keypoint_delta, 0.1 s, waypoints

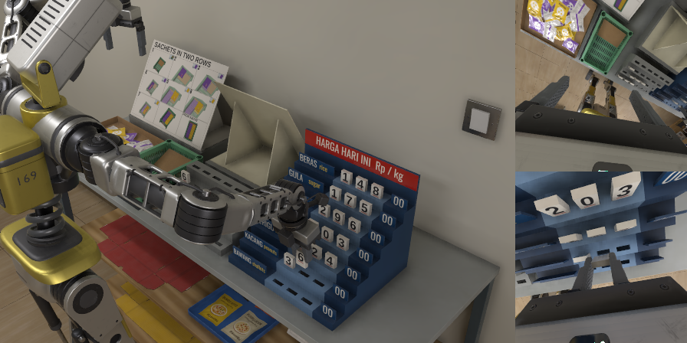R 90 923 1101, 18 97 19, 71 0 -70, 29. L -393 573 1614, 0 100 0, 88 0 -47, 110. Base. Camera 1043, -1 53 85, 100 2 0

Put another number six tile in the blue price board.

R506510502507500491493500504 L501500500497500498499499502 B499500500
